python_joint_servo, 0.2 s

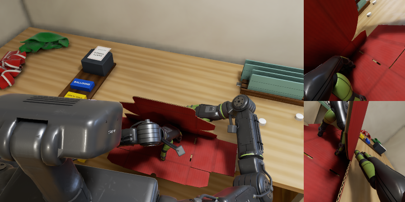R joints 45 33 -25 68 91 -87 -72, 533 -212 806, 3 25 -97, 11 96 25, 29, tips 54 104 74, 27 143 97, 4 153 102, -17 142 101, -39 120 89. L joints 51 1 -70 103 19 -93 56, 411 -129 817, 3 -2 -100, -91 41 -3, 80, tips 15 3 124, 21 -93 126, 4 -90 126, -12 -93 122, -28 -95 107. Torso joints 341. Base. Camera -136 -185 1618, 69 16 -71, 20 -98 -2
right.servo_j([0.781, 0.579, -0.436, 1.185, 1.597, -1.525, -1.250])
right.gripper.move(0.029)
right.move_thumb(0.054, 0.104, 0.074)
right.move_index(0.027, 0.143, 0.097)
right.move_middle(0.004, 0.153, 0.102)
right.move_ring(-0.017, 0.142, 0.101)
right.move_little(-0.039, 0.120, 0.089)
left.servo_j([0.889, 0.012, -1.228, 1.804, 0.326, -1.620, 0.974])
left.gripper.move(0.080)
left.move_thumb(0.015, 0.003, 0.124)
left.move_index(0.021, -0.093, 0.126)
left.move_middle(0.004, -0.090, 0.126)
left.move_ring(-0.012, -0.093, 0.122)
left.move_little(-0.028, -0.095, 0.107)
torso.move(0.341)
base.move(0.000, 0.000, 0.000)

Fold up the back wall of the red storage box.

right.servo_j([0.803, 0.577, -0.433, 1.122, 1.592, -1.523, -1.278])
right.gripper.move(0.031)
right.move_thumb(0.062, 0.102, 0.073)
right.move_ring(-0.017, 0.145, 0.097)
right.move_little(-0.040, 0.122, 0.086)
left.servo_j([0.876, 0.020, -1.239, 1.786, 0.329, -1.594, 0.966])
left.gripper.move(0.065)
left.move_thumb(0.013, -0.008, 0.125)
left.move_middle(0.007, -0.100, 0.127)
left.move_little(-0.028, -0.096, 0.107)
